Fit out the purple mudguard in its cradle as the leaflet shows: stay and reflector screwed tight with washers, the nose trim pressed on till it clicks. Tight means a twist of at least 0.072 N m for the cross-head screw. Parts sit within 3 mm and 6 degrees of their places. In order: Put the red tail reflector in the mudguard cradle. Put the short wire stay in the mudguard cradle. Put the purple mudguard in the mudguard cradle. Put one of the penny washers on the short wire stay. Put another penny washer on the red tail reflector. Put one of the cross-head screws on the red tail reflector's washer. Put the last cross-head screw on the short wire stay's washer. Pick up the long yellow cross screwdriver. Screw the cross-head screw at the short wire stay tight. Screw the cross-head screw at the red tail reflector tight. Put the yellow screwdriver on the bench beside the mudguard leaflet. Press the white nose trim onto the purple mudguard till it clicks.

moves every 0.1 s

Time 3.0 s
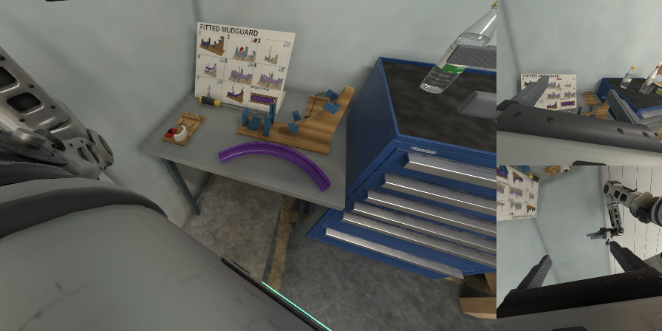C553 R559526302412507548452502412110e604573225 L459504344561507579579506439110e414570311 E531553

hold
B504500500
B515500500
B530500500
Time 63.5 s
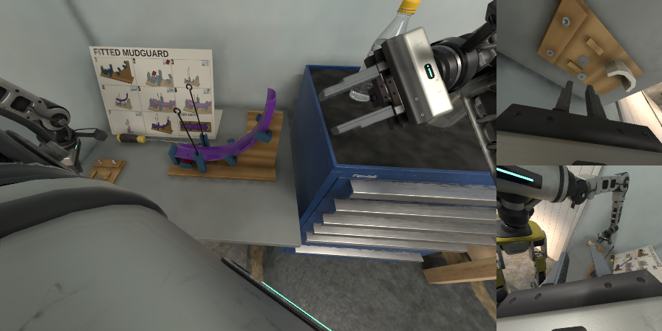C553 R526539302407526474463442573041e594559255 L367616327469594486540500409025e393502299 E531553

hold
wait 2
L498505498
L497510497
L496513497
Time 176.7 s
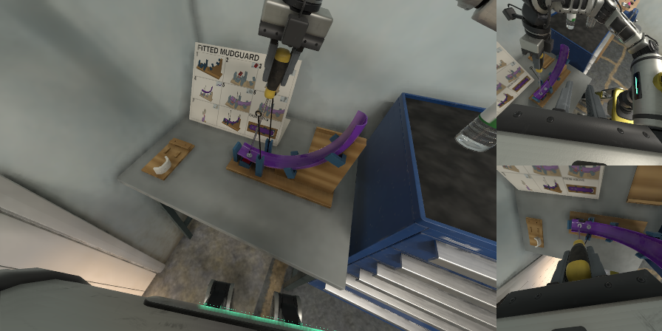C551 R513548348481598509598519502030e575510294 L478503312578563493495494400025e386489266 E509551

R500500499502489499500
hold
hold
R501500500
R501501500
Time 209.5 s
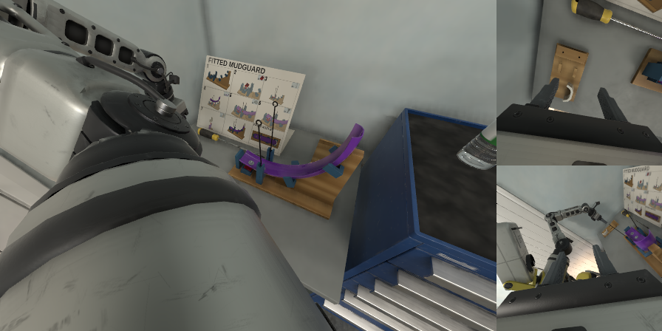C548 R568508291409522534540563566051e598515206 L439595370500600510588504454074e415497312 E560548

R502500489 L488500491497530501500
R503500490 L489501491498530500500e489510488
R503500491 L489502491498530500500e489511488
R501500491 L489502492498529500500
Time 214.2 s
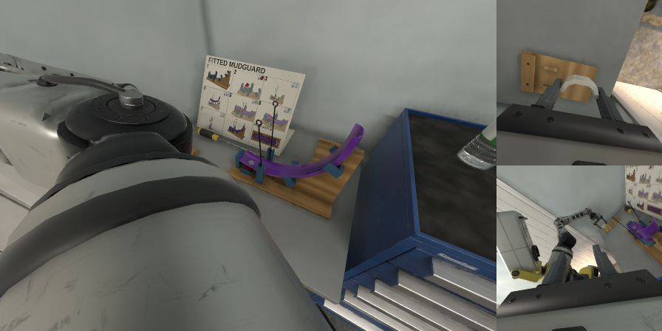C548 R570508280409522534540563566051e601516195 L425608357511599494453500412064e403515301 E560548

L517452507
L532457510
L542462512
L547464512
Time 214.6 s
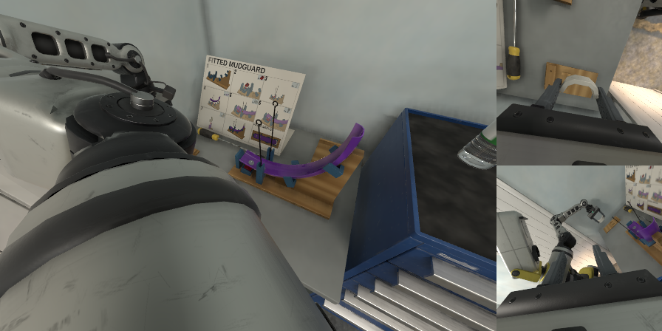C548 R570508280409522534540563566051e601516195 L437589361511599494452500412064e406507302 E560548

L549465512
L550466511e510497522
L550467508e510500523
L550468506
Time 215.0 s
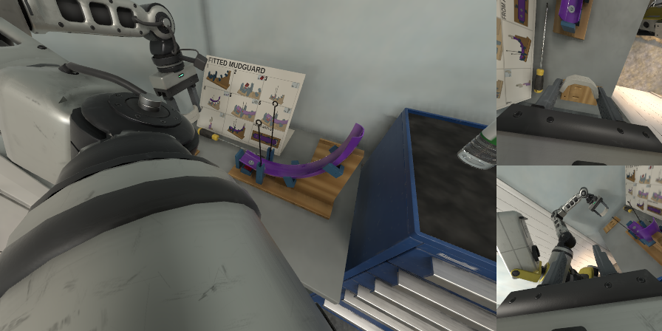C548 R570508280409522534540563566051e601516195 L458573365511599494453500412064e411505312 E560548

L551468505
L551469503
L552470500
L553473498
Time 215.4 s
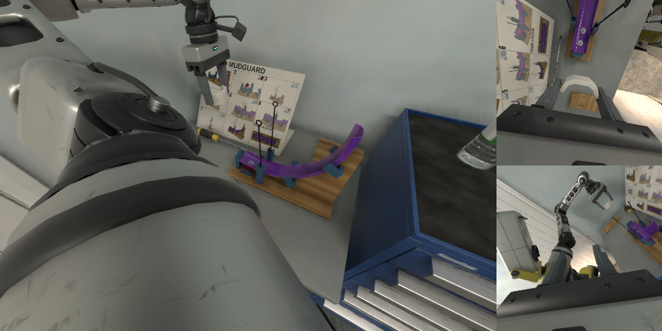C548 R570508280409522534540563566051e601516195 L481559367511599494453500412064e419506325 E560548

L551477495
L548481492
L538486492
L524492494
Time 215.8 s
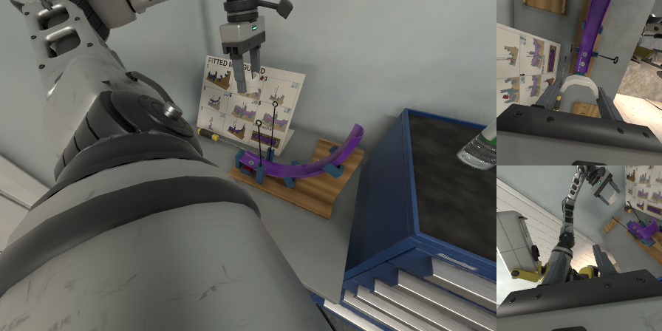C548 R570508280409522534540563566051e601516194 L501551364511599494453500412064e431514339 E560548

R500500500 L516495496
L514495496
L514496496e512510509
L513497496e507489502
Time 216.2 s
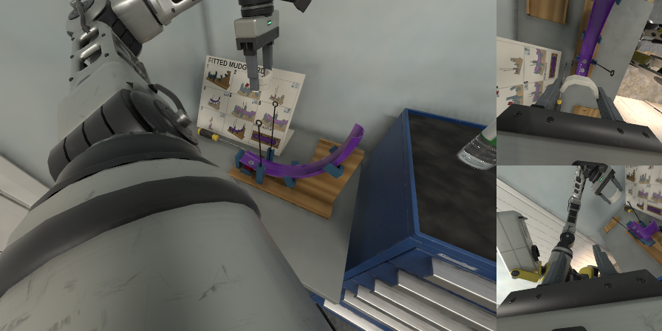C548 R570508280409522534540563566051e601516194 L508549362511599494453500412064e437520345 E560548

L514496495
L515495494
L526494489
L541493481
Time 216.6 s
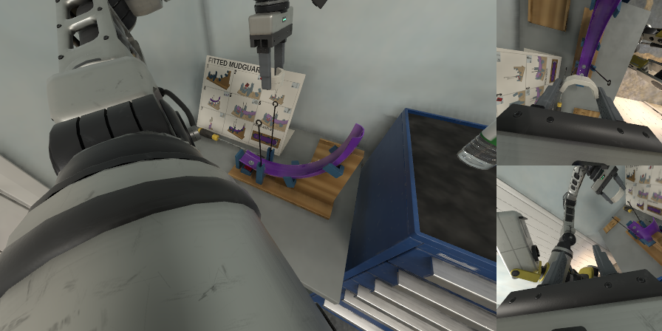C548 R570508280409522534540563566051e601516194 L516547359511599494453500412064e442506343 E560548

L549494472
L551496467
L548499463
L545501460
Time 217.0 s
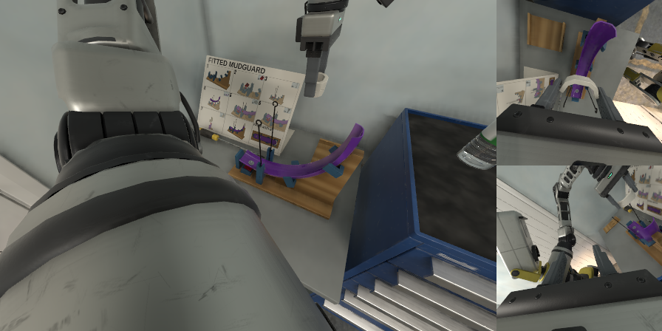C548 R570508280409522534540563566051e601516195 L537545345510599494452500412064e460488340 E560548

L540505460
L535510463e534492496
L523514475e524506505
L509516490e510510508
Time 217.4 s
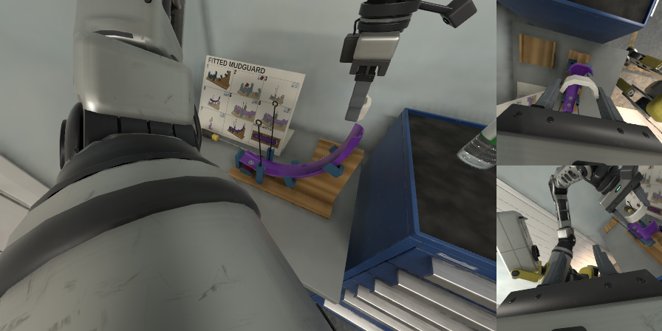C548 R570508280409522534540563566051e601516195 L552550330510599494452500412064e475484339 E560548

L501512499e501507506
hold
hold
hold
L500500500
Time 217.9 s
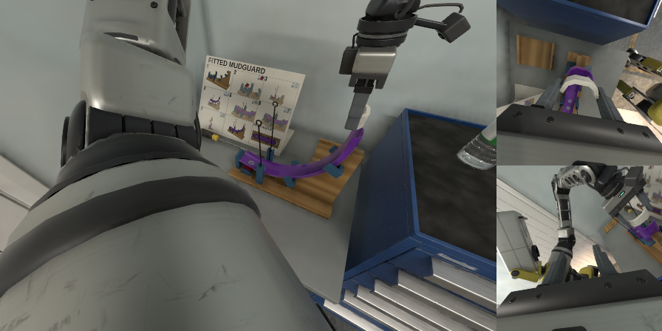C548 R570508280409522534540563566051e601516195 L553553329511599494453500412064e476486340 E560548

hold
hold
L505503498
L509506496500501500500
L508509497
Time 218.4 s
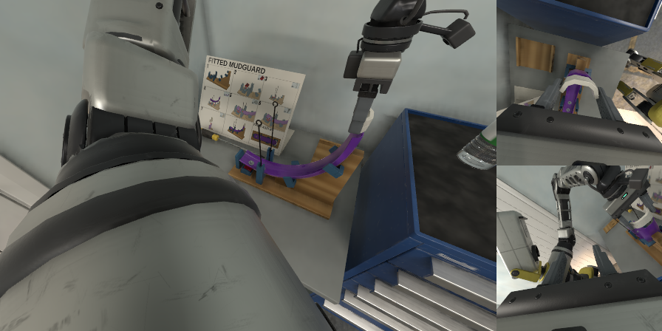C548 R570508280409522534540563566051e601516195 L555555328511599494452500412064e478486340 E560548

L504510498
L501511499
L500510500
L500509500
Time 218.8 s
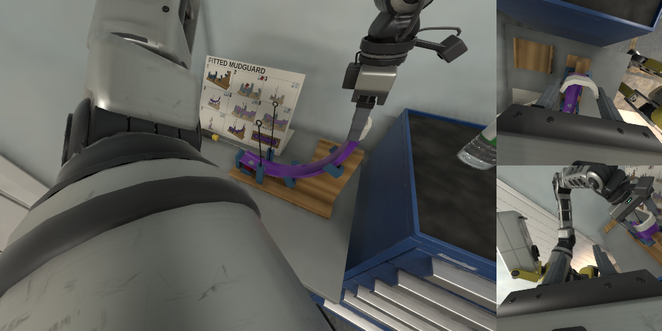C548 R570508280409522534540563566051e601516195 L556559328511599494452500412064e480486340 E560548

L500508500
L500508500
L500507500
L500509500
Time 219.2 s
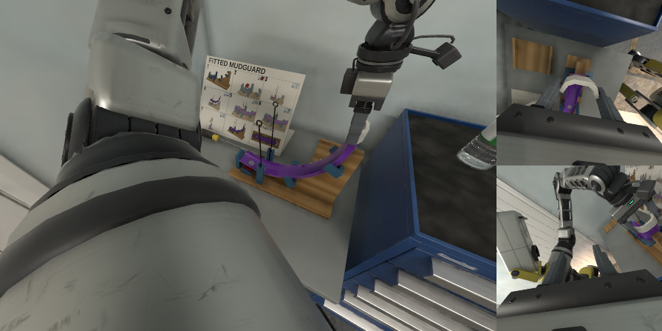C548 R570508280409522534540563566051e601516195 L556561328512599494452501412064e481487341 E560548

L500512500
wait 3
L500509500
L500506500
L500503500
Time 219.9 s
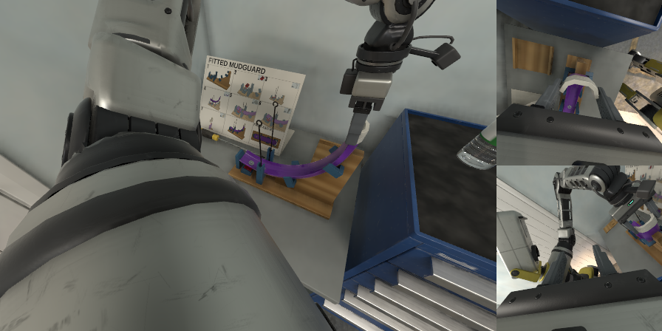C548 R570508280409522534540563566051e601516195 L556561328512599494452500412064e481487341 E560548

L500501500
hold
L501500500500500500510
hold
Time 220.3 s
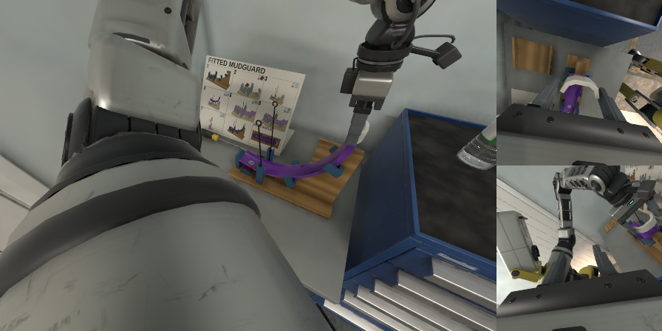C548 R570508280409522534540563566051e601516195 L556561328511599494452500412074e481487340 E560548

L500501500
hold
hold
hold
L500493500
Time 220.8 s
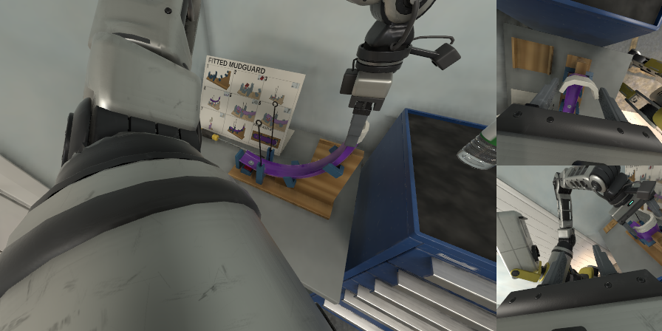C548 R570508280409522534540563566051e601516195 L556561328511599494452500412074e481487340 E560548

L499485500
L498476500
L495470498500500500516
L484467491
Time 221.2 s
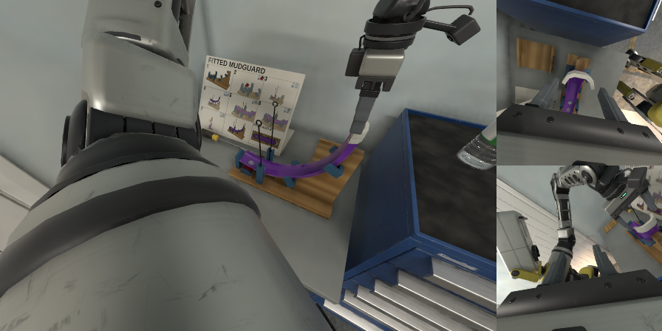C548 R570508280409522534540563566051e601516195 L554551328511599494452500412085e477484339 E560548

L473468484
L468470481
L469473482e472500497
L477481486
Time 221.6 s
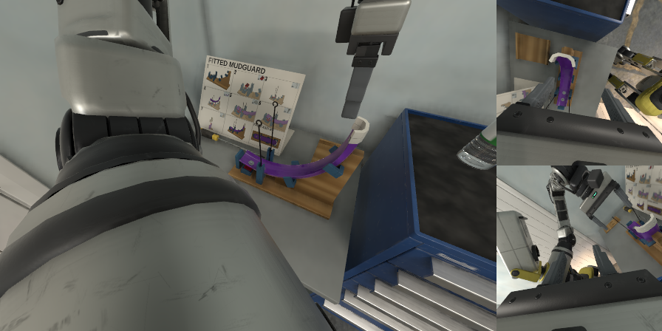C548 R570508280409522534540563566051e601516195 L542538320512599494452501412090e464482337 E560548

L486489491
L493495496
L498498499
hold
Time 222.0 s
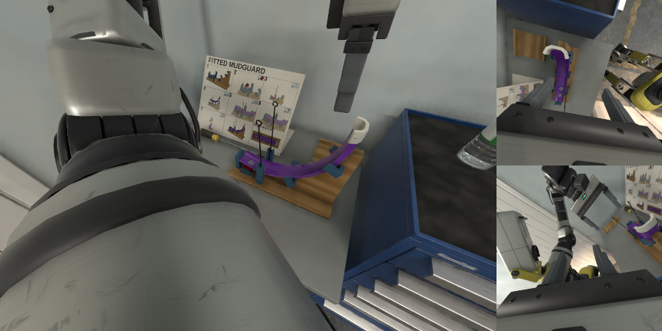C548 R570508280409522534540563566051e601516195 L538535318512599494452500412090e461483336 E560548

hold
hold
hold
hold
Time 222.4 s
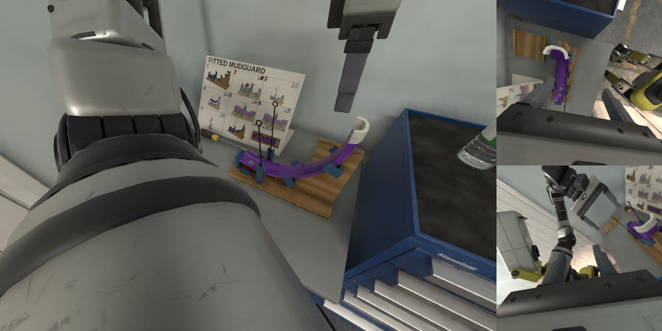C548 R570508280409522534540563566051e601516195 L538535318511599494452500412090e461483336 E560548

hold
hold
hold
hold
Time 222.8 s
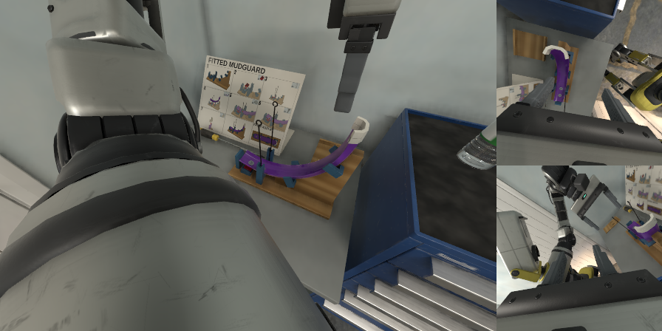C548 R570508280409522534540563566051e601516195 L538535318511599494452500412090e461483336 E560548

done
